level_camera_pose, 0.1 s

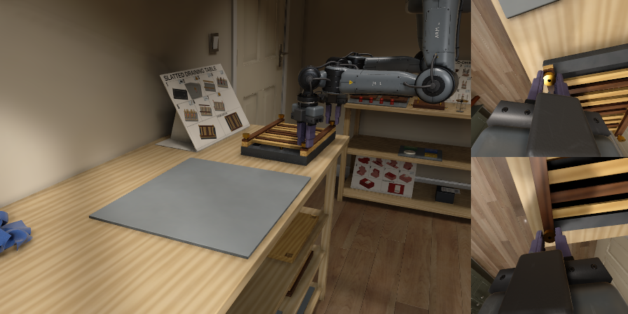R 381 391 1581, 0 100 -1, -91 0 42, 24. L 229 391 1289, 0 100 0, -64 0 77, 25. Base. Camera 469, 0 32 95, 100 0 0
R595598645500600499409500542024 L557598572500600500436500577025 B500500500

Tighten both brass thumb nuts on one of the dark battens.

R596598645500600499437500578000 L557598572500600500477500597000
